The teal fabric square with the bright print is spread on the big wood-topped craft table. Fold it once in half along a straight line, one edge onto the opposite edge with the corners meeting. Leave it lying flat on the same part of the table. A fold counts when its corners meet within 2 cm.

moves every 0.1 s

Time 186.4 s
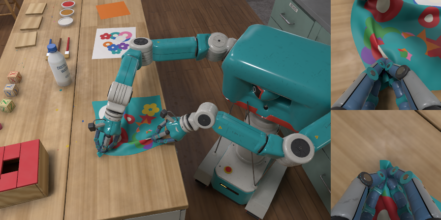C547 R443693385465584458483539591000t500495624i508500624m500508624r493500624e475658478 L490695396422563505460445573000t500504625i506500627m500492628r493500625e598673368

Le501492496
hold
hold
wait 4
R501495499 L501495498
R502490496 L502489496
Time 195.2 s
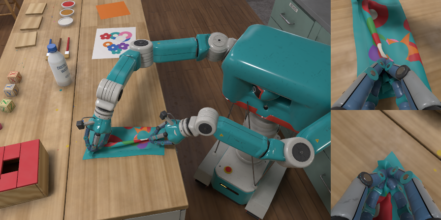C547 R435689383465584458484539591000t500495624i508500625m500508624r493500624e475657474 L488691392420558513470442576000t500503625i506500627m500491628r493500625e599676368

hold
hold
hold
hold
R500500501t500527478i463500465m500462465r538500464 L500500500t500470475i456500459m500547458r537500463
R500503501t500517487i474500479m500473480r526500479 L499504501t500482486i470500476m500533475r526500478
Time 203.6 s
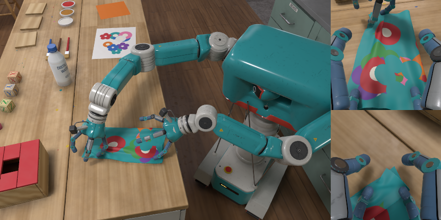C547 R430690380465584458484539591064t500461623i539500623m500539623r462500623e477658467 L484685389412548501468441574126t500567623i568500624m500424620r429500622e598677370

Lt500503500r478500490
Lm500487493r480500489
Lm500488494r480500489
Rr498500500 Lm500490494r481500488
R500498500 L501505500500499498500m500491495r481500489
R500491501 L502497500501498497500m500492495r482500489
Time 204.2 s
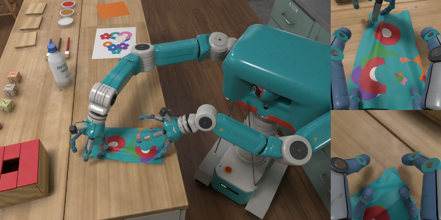C547 R430690380465584458484539591065t500461623i539500623m500539623r461500623e477658467 L484685389413549501467441574126t500569623i569500623m500424621r428500623e598677370

R502476504 L506482499501498496500m500494496
R505461507m500501500r501500500 L512465500501498495500m500497498r488500493
R508456509m500497500 L518456499501498494500m500509504r508500504
R509459511m500496499 L522458498501498493500m500512505r516500508e502472490
R510463512 L526462496501498493500m500511505r517500508e505474487
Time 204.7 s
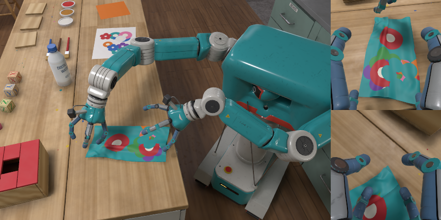C547 R433673383465584458484539591066t500461623i539500623m500541624r461500623e477650470 L491670388418558498458443571126t500569623i569500623m500424621r420500618e597666367

R510465513 L530464495501498494500
R511470513 L530469495501498495500m500503501r506500502
R509477512 L526476495501498495500m500502500
R506485508 L517485497
L507493499
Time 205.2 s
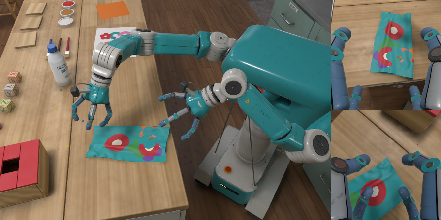C547 R438659389465584458484539591064t500461623i539500623m500539623r461500623e477644474 L504656385424565496451446568124t500569623i569500623m500431623r431500623e601658361

hold
hold
hold
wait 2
R501499500 L500500501
hold
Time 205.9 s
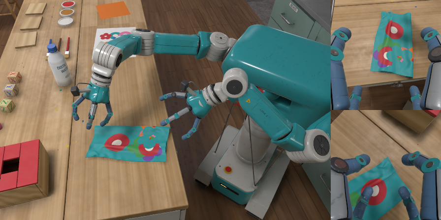C547 R438659389465584458484539591064t500461623i539500623m500539623r461500623e477644474 L504656385424565496451446568124t500569623i569500623m500432623r431500623e601658361

hold
hold
R511501501500498500500t500494500i506500500m500506500r494500500
R523505502500497500500t500486500i514500500m500514500r486500500
R532509503500495501500t500478500i522500500m500522500r478500500
R537513503500493501500
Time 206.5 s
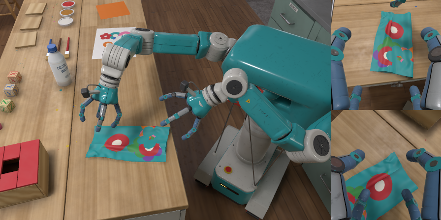C547 R446661389467583456479539590088t500449624i550500624m500550624r450500624e476646478 L504656385424565496451446568124t500569623i569500623m500432623r431500623e601658361

R538517502500492501500
R535521502499491501500
R530527502499490500500
R524531502500490500500
R516529501500491501500
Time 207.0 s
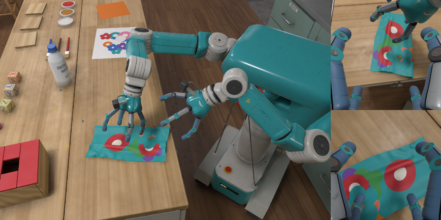C547 R463675389473583451464539585109t500439623i561500623m500561623r439500623e475651485 L504656385424565496451446568124t500569623i569500623m500432623r431500623e601658361

R508522501499493501500
R503512501499496500500
hold
hold
hold
R500502501
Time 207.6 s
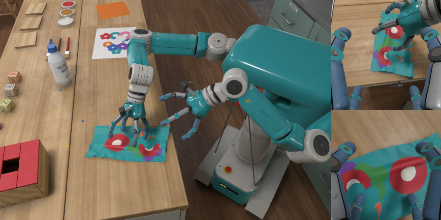C547 R465681389476582448458539582109t500439623i561500623m500561623r439500623e474654487 L504656385424565496451446568124t500569623i569500623m500432623r431500623e601658361

R500508500
R499512499
R500512499
R500509500
R500507500
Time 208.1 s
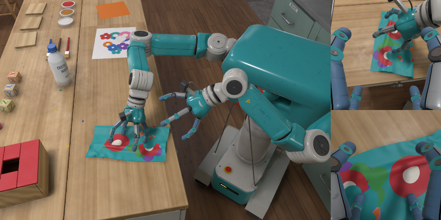C547 R465687389476582448458539582109t500439623i561500623m500561623r439500623e474656488 L504656385424565496451446568124t500569623i569500623m500432623r431500623e601658361

R500504499
R500502499
hold
R500501501r499500500
hold
Rm500501500r498500500
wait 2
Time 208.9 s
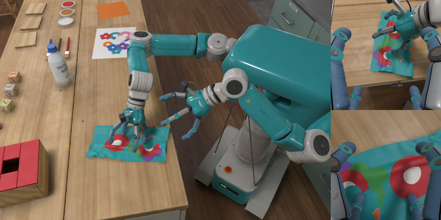C547 R465688389476582448458539582110t500438623i561500623m500561623r439500623e474656487 L504656385424565496451446568124t500569623i569500623m500432623r431500623e601658361

R499501503500500500500
R498502506500499500500r497500500
R496502510500498500500
R495502514500497500500r497500499
R495502515500497500500m500502500
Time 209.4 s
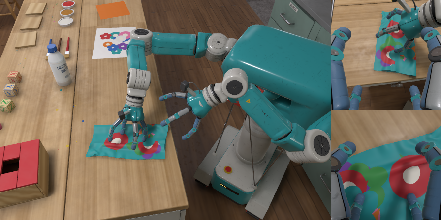C547 R464688392478582447456540580108t500438623i561500623m500560623r439500623e474656492 L505656385424565496451446568124t500569623i569500623m500432623r431500623e601658361

R496501514500497501500
R498501509m500504500
hold
hold
R498502505501499500500m500504499
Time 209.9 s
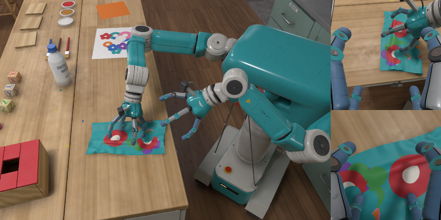C547 R463688395479582446453540579108t500438623i561500623m500560624r438500623e474655495 L504656385424565496451446568124t500569623i569500623m500432623r431500623e601658361

R497502508500498500500r498500500
R495502513500497500500m500505499
R494502517500496500500m500505499
R494502519500495500500
R494502520500495500500m500505499
